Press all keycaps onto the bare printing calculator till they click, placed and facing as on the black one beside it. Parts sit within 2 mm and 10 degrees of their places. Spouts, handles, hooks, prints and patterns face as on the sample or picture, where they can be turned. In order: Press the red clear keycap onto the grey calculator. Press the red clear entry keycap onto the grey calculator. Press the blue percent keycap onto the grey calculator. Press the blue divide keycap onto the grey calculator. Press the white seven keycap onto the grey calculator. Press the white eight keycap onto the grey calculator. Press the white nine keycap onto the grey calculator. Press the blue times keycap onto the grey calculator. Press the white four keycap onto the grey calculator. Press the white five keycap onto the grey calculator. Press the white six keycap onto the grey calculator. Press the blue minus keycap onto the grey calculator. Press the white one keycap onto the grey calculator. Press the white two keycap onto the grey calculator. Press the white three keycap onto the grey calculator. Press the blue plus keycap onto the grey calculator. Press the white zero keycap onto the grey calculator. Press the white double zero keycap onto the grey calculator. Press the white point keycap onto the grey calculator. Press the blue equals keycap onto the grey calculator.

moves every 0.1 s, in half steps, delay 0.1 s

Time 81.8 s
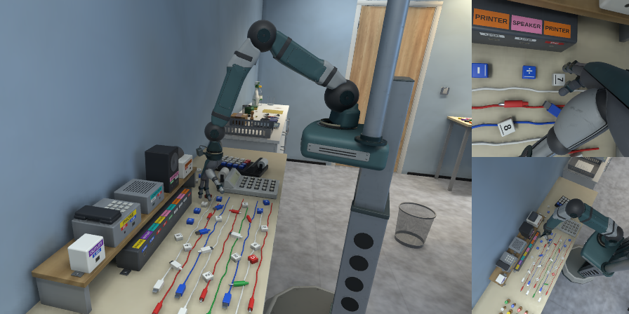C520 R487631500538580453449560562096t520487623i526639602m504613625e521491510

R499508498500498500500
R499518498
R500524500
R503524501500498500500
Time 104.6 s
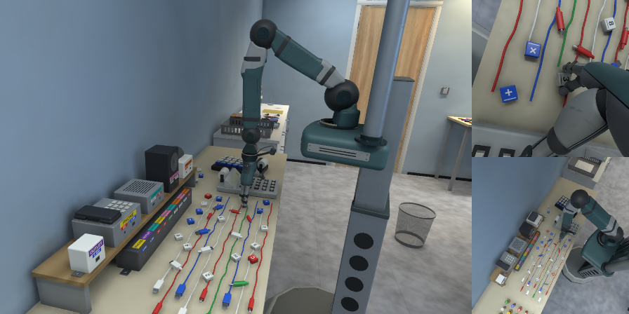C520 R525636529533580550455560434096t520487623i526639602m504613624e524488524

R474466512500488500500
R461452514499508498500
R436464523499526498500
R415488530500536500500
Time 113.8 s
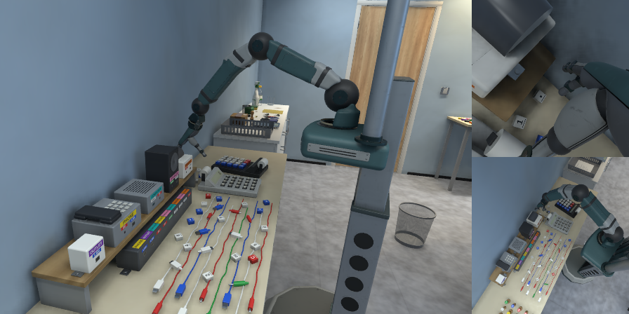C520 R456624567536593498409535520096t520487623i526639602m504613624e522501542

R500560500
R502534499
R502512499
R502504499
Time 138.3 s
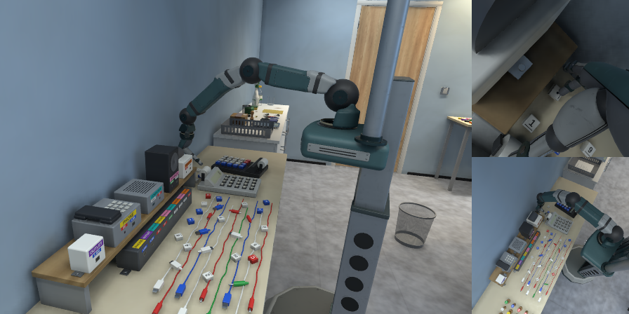C520 R454633568554584491418555517096t526490624i525639602m504613624e516521544

R500514500
R500506500
hold
Rm499501501
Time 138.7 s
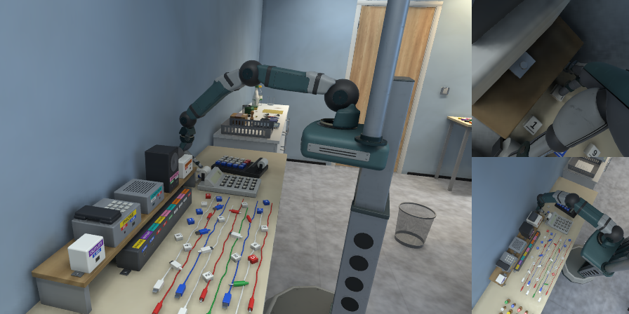C520 R454635568554584491418555517096t526490624i525639602m505613624e516522544

hold
Rm498502501
Rm498503500
R501506502
Rm499504498
Rm499505497
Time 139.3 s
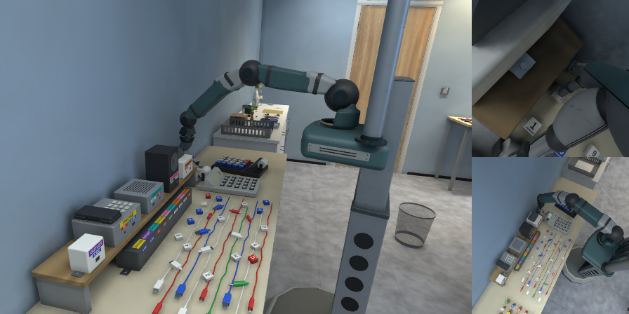C520 R454635568553584491417554517096t526490624i525639602m504612626e516522544

R503504501m499507496
Rm499508496
Rm500507497
R501504502m501504499
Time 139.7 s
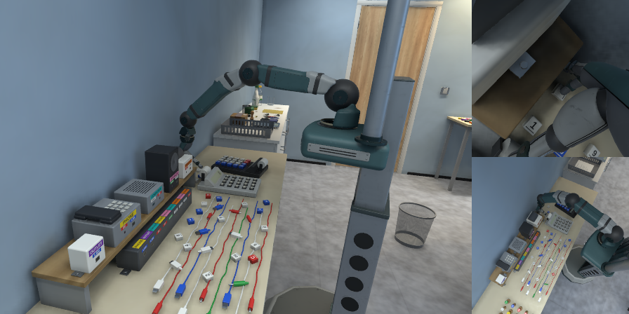C520 R454635568553584491418554517096t526490624i525639602m503617622e516522544

R502504503499502498500m502500502
R507504510m502494505
R513504520499504498500m501494505
R516506528499506498500m499493505
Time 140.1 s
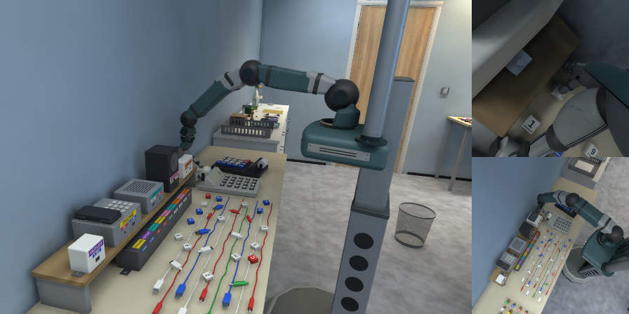C520 R455635570553584490418554518096t526490624i525639602m506612626e516522545

R517506532499508498500m497495502
R518506534498508497500m495499499
R519506536498508497500m494506495
R519504536499506498500m494506495
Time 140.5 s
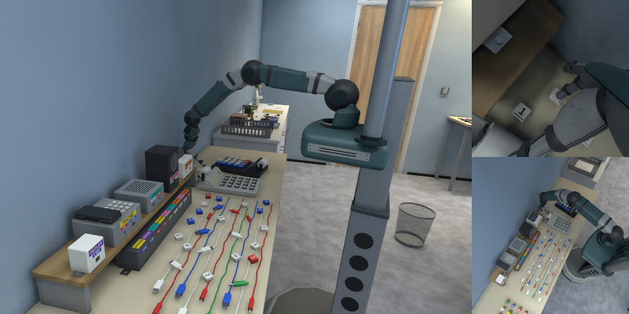C520 R458635577553584487419554522096t526490624i525639602m503607626e518522549

R519504536499506498500m496508495
R517504532499508498500m500512495
R515504531500508500500m505512497
R512504526m509507499
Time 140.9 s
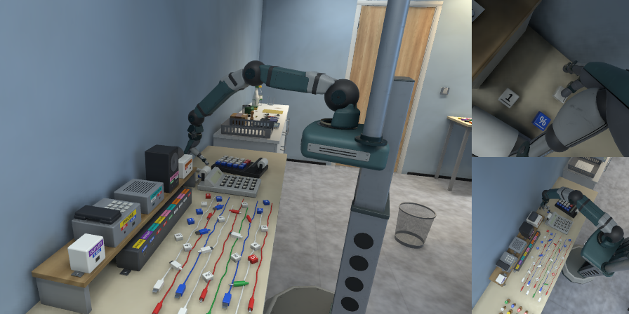C520 R461635583552584485420554527096t526490624i525639602m502615621e520522553

R508506516499502498500m509499503
R506506508m507494505
Rm502494505
Rm496494505
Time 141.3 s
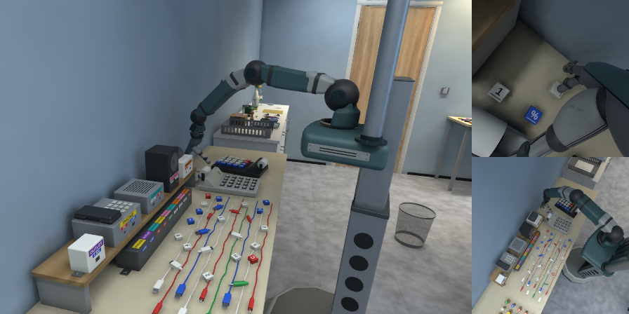C520 R462635586551585485420553528096t526490624i525639602m511611625e521522554

Rm491497503
Rm491503500
Rm490509495
Rm492507495
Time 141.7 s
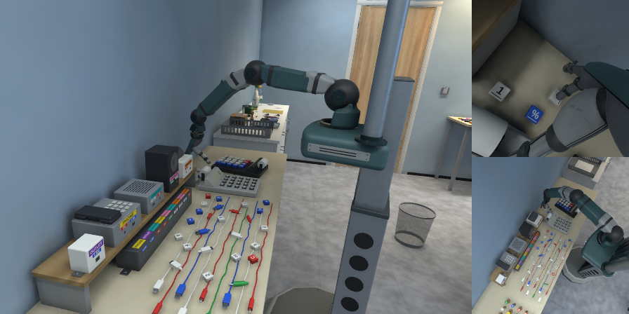C520 R462635586551585485420553527096t526490624i525639602m501606627e521522554

Rm496506495
Rm503509495
Rm509513495
R501496502m509513497
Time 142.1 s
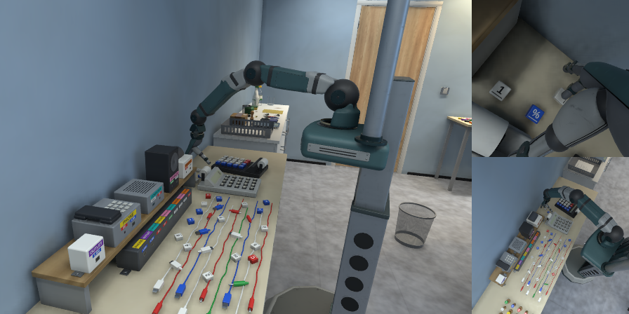C520 R462635586552584484420554527096t526490624i525639602m501613622e521523554

R501482502499496498500m510505500
R503476508499486496500m509496504
R507480517499466496500m502493505
R508492526501450494500m496495503
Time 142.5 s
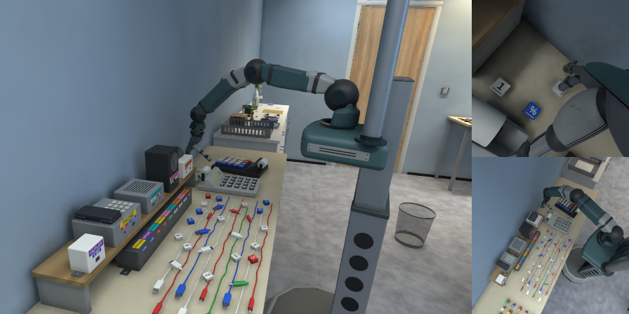C520 R463632588555583491419555517096t526490624i525639602m511616624e521521555

R509498532501438494500m493498501
R507498536501432494500
R504498538499430496500
R501498538499432496500
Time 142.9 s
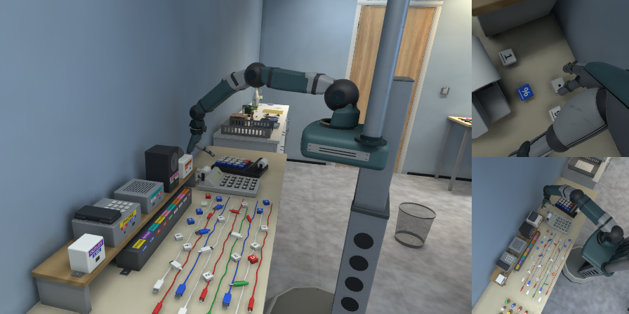C520 R464631596556581519422558478096t526490624i525639602m505614625e522526557

R499500534498436494500
R497498528498446497500
R498498518499464498500
R498500508500482500500
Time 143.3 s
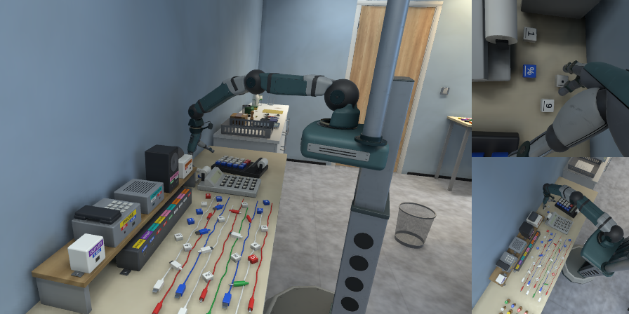C520 R464631603547580538438560450096t526490624i525639602m504614625e522532558

R498500504500494500500
hold
R500500500
hold
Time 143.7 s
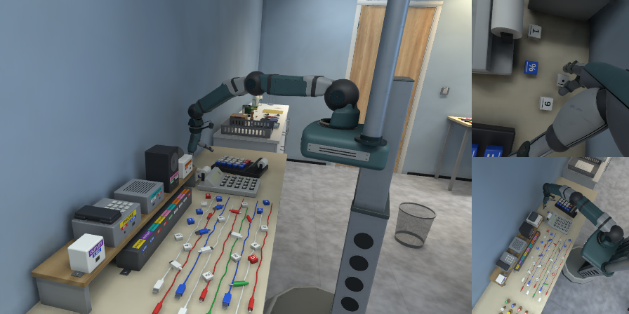C520 R463631604546580539439560448096t526490624i525639602m504614625e522533558

R501500497500506500500
R499504496500518500500
R500510493500526500500
R500524493500522500500
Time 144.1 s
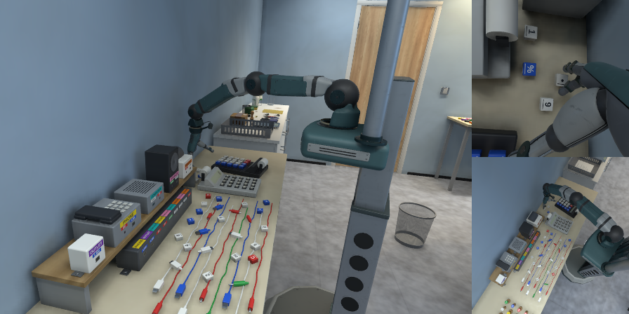C520 R463632602550580534434560455096t526490624i525639602m504614625e522534558

R499528496500514500500
R501520497500508500500
R503510493500516500500
R508502483500536500500
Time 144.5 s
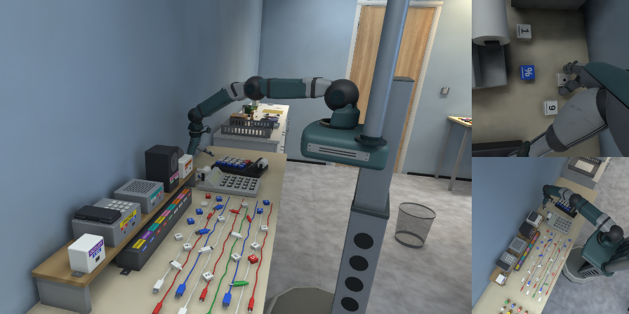C520 R464636601553580528429560463096t526490624i525640602m504614625e522537558

R510500472500558500500
R507500464500576500500i501500500m500500499
R504500459500586500500
R500500457500588500500
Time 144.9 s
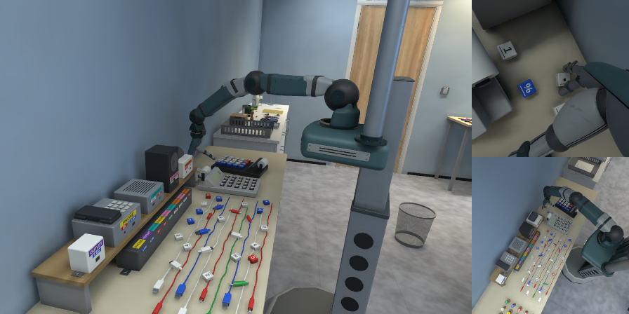C520 R466636593560580498420560503096t526490624i526639602m504613624e521530557

R491498458500586500500
R483498461500586500500
R480500463500586500500
R475500469500582500500
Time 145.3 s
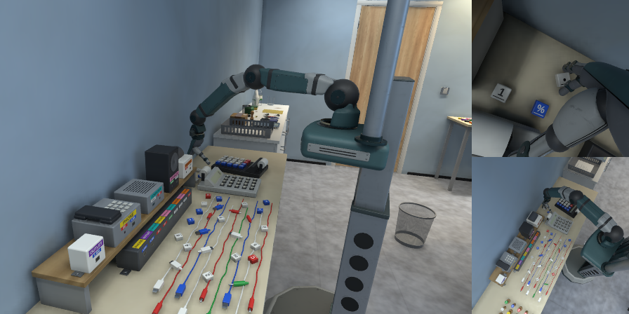C520 R462636583547580462438560550096t526490624i526639602m504613624e520525555

R476500475500570500500
R483500485500546500500
R490500492500524500500
R496500498500510500500
